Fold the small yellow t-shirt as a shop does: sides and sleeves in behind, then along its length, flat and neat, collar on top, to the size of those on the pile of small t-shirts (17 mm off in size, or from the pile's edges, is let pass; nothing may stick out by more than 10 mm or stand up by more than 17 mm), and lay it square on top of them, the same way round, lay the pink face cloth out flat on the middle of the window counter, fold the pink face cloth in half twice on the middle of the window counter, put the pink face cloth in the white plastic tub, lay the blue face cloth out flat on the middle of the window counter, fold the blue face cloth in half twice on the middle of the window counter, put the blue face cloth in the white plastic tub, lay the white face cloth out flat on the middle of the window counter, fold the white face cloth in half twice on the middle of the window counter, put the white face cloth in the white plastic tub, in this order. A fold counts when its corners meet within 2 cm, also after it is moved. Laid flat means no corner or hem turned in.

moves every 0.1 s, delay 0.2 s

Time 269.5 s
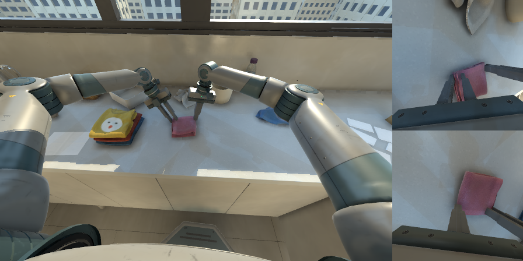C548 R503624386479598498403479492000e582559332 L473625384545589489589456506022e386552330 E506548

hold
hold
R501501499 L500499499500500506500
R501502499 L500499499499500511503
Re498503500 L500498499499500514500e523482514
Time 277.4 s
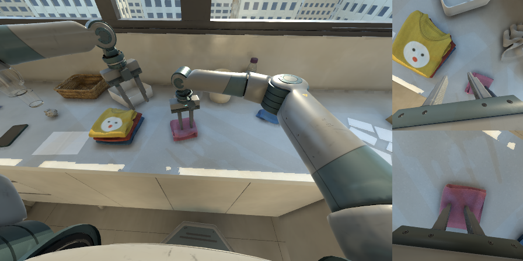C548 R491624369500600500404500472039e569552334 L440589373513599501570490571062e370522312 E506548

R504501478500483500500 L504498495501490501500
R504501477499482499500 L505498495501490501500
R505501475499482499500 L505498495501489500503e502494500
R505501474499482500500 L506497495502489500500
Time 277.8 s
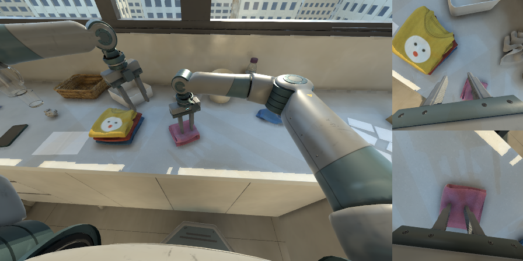C548 R492624362500600501410500456039e572552334 L441589372512599504562489577062e370521312 E506548

R505500472499481500500 L505497495502489501500
R505501472499481500500 L505497495502489501500
R504501476499484500500 L505498496501491501500
R503501484499490500500
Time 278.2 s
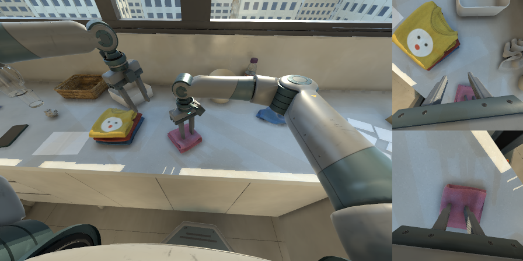C548 R493624355500600501422500438039e575552333 L442589371511599508552488585065e370519311 E506548

L502499498
hold
hold
R502501489500493499500 L502498497501496500500
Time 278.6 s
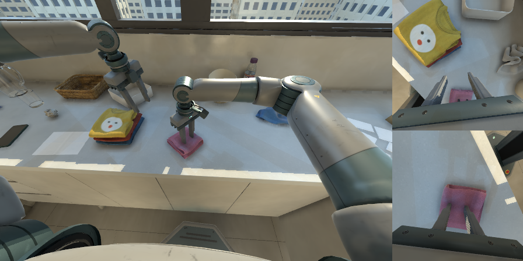C548 R493624349500600500431500428039e577553333 L443589370509599509545487588065e370519311 E506548

R504501480500487500500 L504498496501492501500
R505501473500482500500e506498499 L505498495502489501500
R505501470500481500500 L505498495502489501503
R505501470500481500500 L505498495502489501500
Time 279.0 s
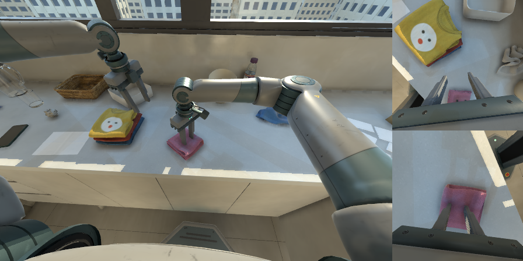C548 R494624347500600500436500423039e578553333 L444589369509599510542487590065e370518311 E506548

R505501470499482500500 L505498495501489501500
R505501470499482500500 L505498495501490501500
R505501470499483499500 L505497495501490501500
R504501471499483499500 L505498495501491501500
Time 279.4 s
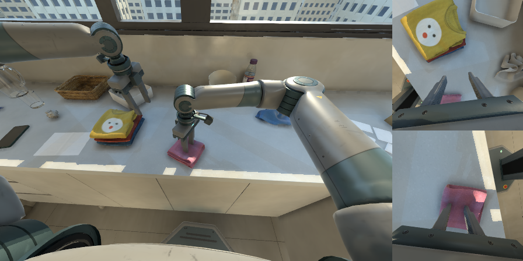C548 R495626338500600501453501411039e580553333 L445590368506599513529486594068e371518311 E506548

R504500472499484499500 L504497496502491500500
R504500473499485500500 L504498496502491500500
R504501474500486500500 L504498496501492500500
R504501475500487500500 L504498496501492501500
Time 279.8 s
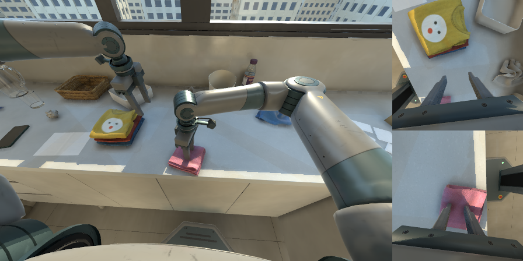C548 R496626329500600500471500404039e580553333 L446589367504599515519485597068e372516312 E506548

R504501477500488500500 L503498497501493501503
R504501479499489500500 L503498497501494501500
R504501482499491500500 L503498497501495500500
R503501487
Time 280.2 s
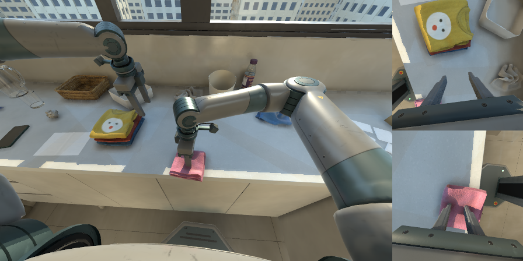C548 R496626321500600501486501401039e580553333 L447589366502599517510483598071e373515312 E506548

L502499498500498500500
hold
hold
hold
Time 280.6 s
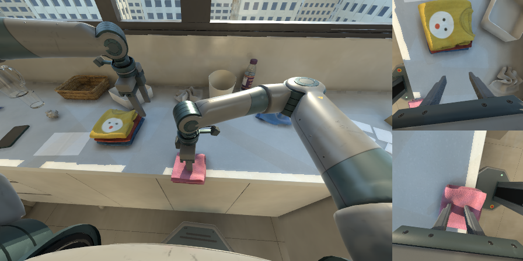C548 R497626317500600500494500400039e580554333 L448589366501598518505482598071e373515312 E506548

R502501497500499499500
hold
hold
hold
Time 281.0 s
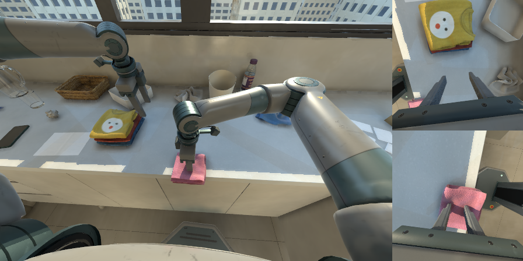C548 R497626316500600500495500400039e580554333 L448589366501598517505483598071e373515312 E506548

R501491498 L505499498502500500500
R501481498 L510500497503500500500
R501472498 L515501496504500500500
R501468499 L517501496505500500500
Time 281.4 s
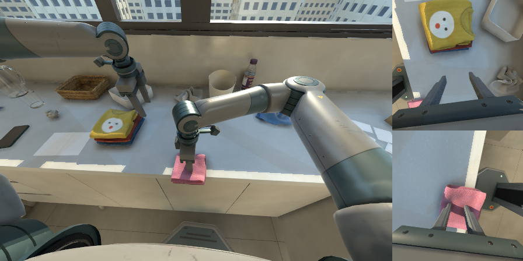C548 R497624316500600500495500400040e580553333 L448589365501598518505482598071e374515312 E506548

R502470499 L518502496505500500500
R504473500 L519502496506500500500
R510476501 L521502496506500500500
R516477501 L522502496506500499500
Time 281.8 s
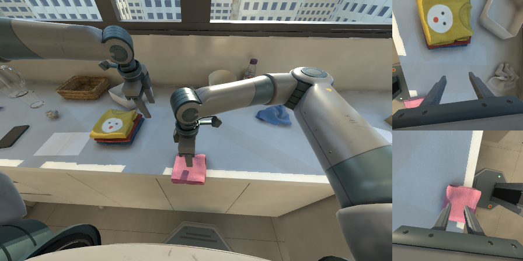C548 R497615316500600500495500400040e580547333 L454590365501597523505477597071e376514314 E506548

R526478503 L523502495507500499500
R534478504 L525503494507500499500e516496511
R543479506 L526503494508501500500e519494512
R551480507 L527503494508500500500e521493513
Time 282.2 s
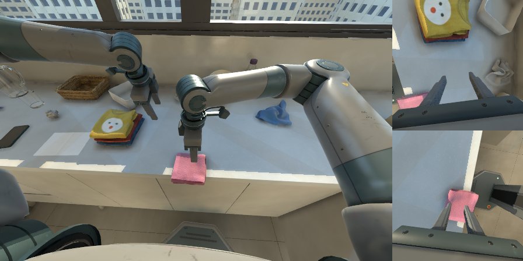C548 R503607317500600500495500400040e585542331 L461591363501595531504469595071e379513317 E506548

R558481509 L528503494508500500500
R563482510 L529504493508500499500
R567483511 L529504493508500499500
R568484511 L529504493509500499500
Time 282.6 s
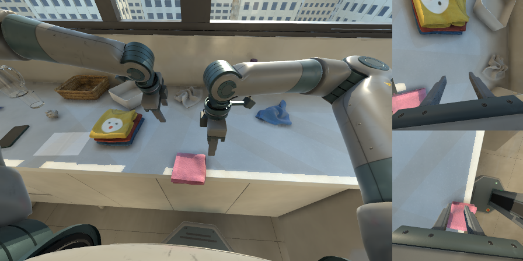C548 R520600320500600500495500400040e601538326 L469592362502592540504460592071e386510321 E506548

R566485511500500500500 L530504492509500500500
R564486511 L530504492508500500500
R561486512e548498461 L530504492508501500500
R558487512500501499500 L529505493508500499500
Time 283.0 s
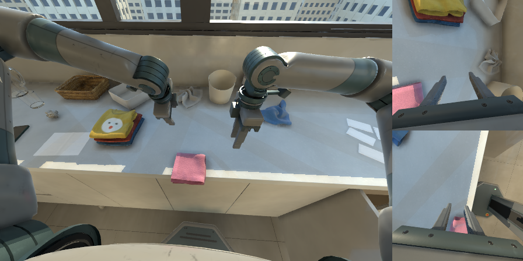C548 R542595324500600500495500400040e623537314 L479594360502587549504451587071e395510327 E506548

R556487512 L529505492508500499500
R555487513500502499500 L529505492508500499500e541501516
R555487513 L529505492507500500500e544500514
R554487514 L529505492507500500500
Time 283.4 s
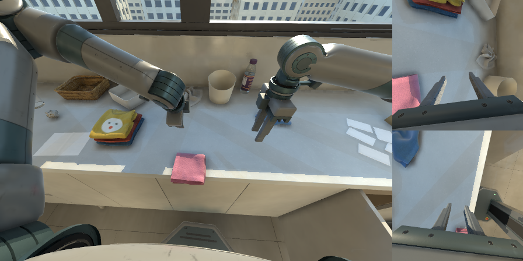C548 R562591328500600500494500400040e639537301 L489596357503582557504443582071e408510333 E506548

R553488514500501500500 L528505491507500500500
R552489514 L527504491508500499500
R551490514 L526504492508501499500
R550491513501501499500 L525504492507501499500
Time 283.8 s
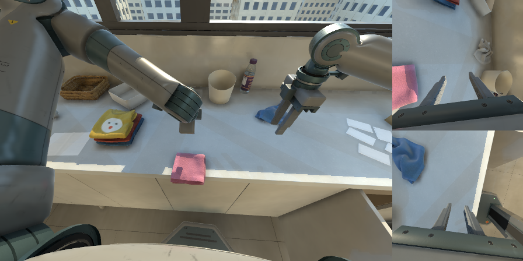C548 R580587333499600500493500400040e649538289 L499598355503577563504437577071e422510337 E506548

R547491514 L524504492506500500500
R545492513501501499500e509499484 L523504492506500500500
R543493514e507498487 L522504492506500500500
R542493513500501499500 L521504493506500499500
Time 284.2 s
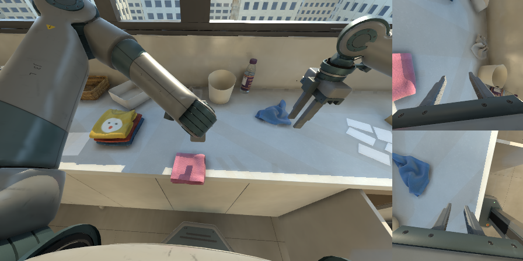C548 R597584338499600500492500400040e654539280 L507599352503572569504430572071e436512340 E506548

R539494512 L519503493506500499500
R537495511500501499500 L518503494506500499500
R534496511 L517503494505500500500
R531497510501501499500 L516503494505500500500
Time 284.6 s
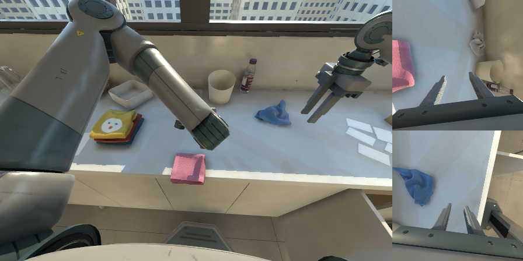C548 R612582343499600499491499400040e657539276 L515601350504567574503426567071e449515341 E506548

R528497509 L514502494504500500500
R525497508 L512502494504500500500e521503499
R516498505500501500500 Le513501499
L503500498
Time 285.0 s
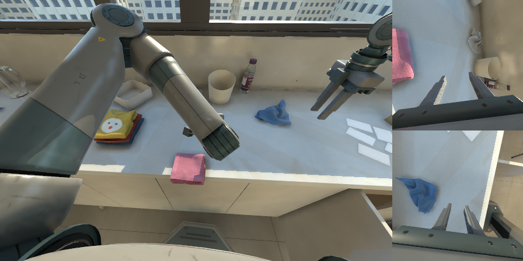C548 R623582346500600500490500400040e658540274 L520602349504563578503422563071e459518341 E506548

R501499500
L499499499
R499498499
hold
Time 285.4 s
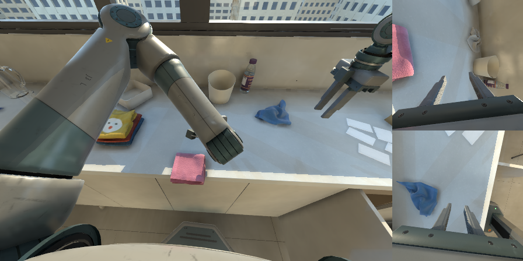C548 R626582347499600500490500401040e658540273 L522603348503561579503421561071e462518340 E506548

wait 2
R498498499 L497499500
R497498499
hold
L498500499
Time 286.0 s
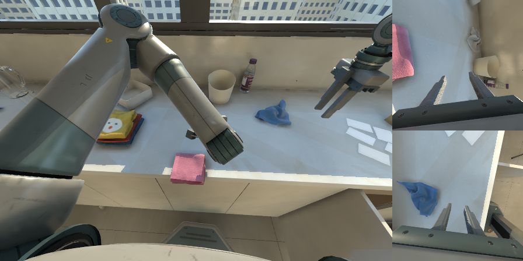C548 R626582347500600500490500401040e658540273 L522603348503561579503421561071e463518340 E506548

hold
hold
hold
B499501500
B492503500
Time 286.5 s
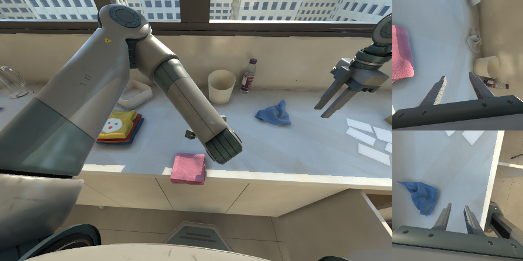C548 R626581347500600500490500401040e658540273 L521603348503561579503421561071e462518340 E506548

B481508500
B468513500
B458518500
B449521500
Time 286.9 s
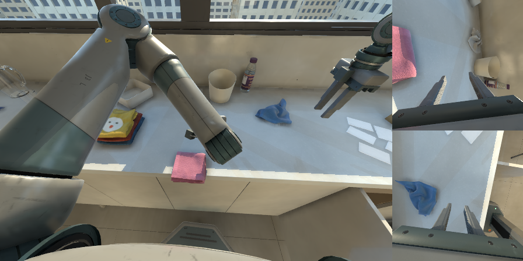C548 R625582347499600499490499401040e657539272 L521603347503562578503421562071e461518339 E506548

L498498498 B443523500
B440524501
B441524501
B443524500
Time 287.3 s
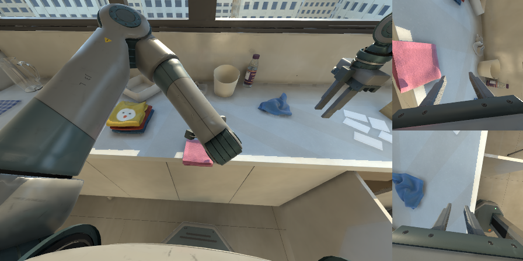C548 R625581347500600500490500401040e658539273 L521603348503561579503421561071e462518340 E506548

B447522500
B454519500
B464515500
B475510500
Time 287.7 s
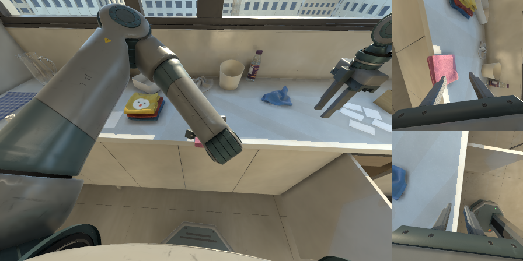C548 R626581348500600500490500401040e658540274 L521603348503561579503421561071e462518341 E506548

B487505500
hold
R500500501
hold
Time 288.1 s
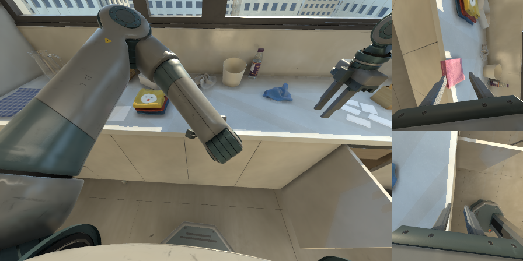C548 R626581348500600500490500401040e659540275 L522603349504561579503421561071e463518342 E506548

hold
hold
hold
hold
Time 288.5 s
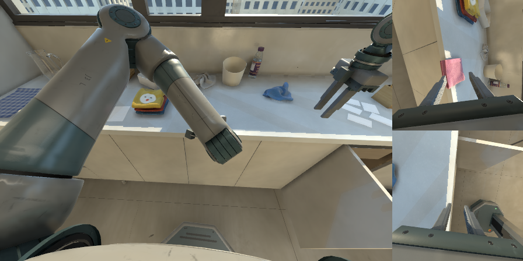C548 R625582347500600500490499401040e658540273 L521603348503562579503421561071e462518340 E506548

hold
L499505498501500500500
L499510496502500500500
L500517494503500500500
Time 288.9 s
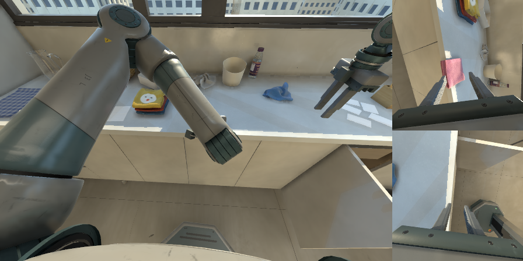C548 R626581348500600500490500401040e658540273 L521603348503561579503421561071e462518340 E506548

L500521495504500499503
L500525496504500499500
L500527497504500499500
L500528498504501500500
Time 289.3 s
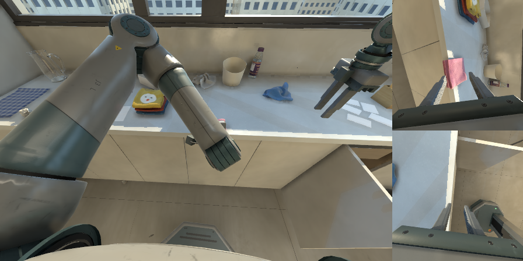C548 R626581348500600500490500401040e658540273 L521608347503559581503419559072e466523341 E506548

L499528500503500500500
L499526504502500500500e510521500
L500524507
L500520509
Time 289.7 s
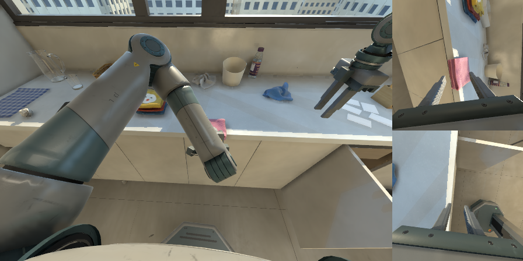C548 R626581348500600500490500401040e658540273 L522617347504555583503417555074e471532342 E506548

L500517509
L499510507
L499505503
hold
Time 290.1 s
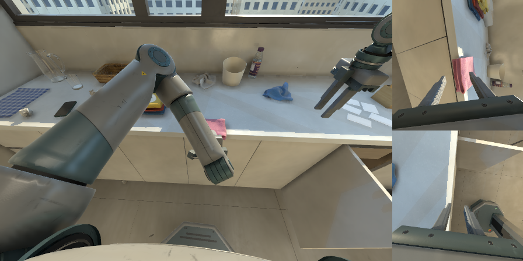C548 R626581348500600500490500401040e658540273 L522625350504555584503416555074e472537342 E506548

hold
L500502503502500500503
L500505507503500499506
L501508512504500499500
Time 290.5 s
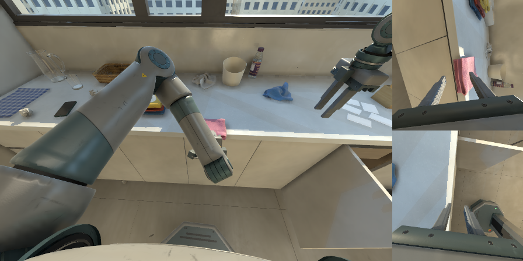C548 R626581348500600500490500401040e658540273 L522626351504555584503416555074e472538342 E506548

L501508516504500500500
L501506518504500500500
L501503520504500500500
L501501520e496499501
